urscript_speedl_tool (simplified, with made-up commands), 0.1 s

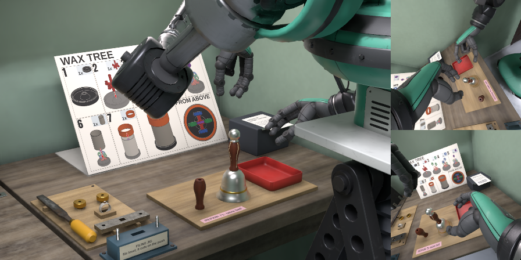R 171 454 1308, -78 62 -9, -11 0 99, 60, tips 15 10 124, 23 84 125, 6 84 125, -10 40 66, -21 39 60. L 67 349 1277, -18 97 -14, -71 -23 -66, 31, tips 15 -24 124, 24 -70 125, 6 -70 125, -10 -40 66, -21 -39 60. Base. Camera 602, 0 32 95, 100 0 0

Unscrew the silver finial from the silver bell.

right: speedl(in_tool([-0.040, -0.025, 0.111, -0.28, 0.00, 0.21]), a=5)
right: rq_move(96)
right: set_thumb([0.000, 0.000, 0.000])
right: set_index([0.000, 0.000, 0.000])
right: set_middle([0.000, 0.000, 0.000])
right: set_ring([0.000, 0.000, 0.000])
right: set_little([0.000, 0.000, 0.000])
left: speedl(in_tool([-0.010, -0.073, 0.054, -0.02, -0.04, 0.53]), a=5)
left: rq_move(172)
left: set_thumb([0.000, 0.000, 0.000])
left: set_index([0.000, 0.000, 0.000])
left: set_middle([0.000, 0.000, 0.000])
left: set_ring([0.000, 0.000, 0.000])
left: set_little([0.000, 0.000, 0.000])
set_base([0.000, 0.000, 0.00])
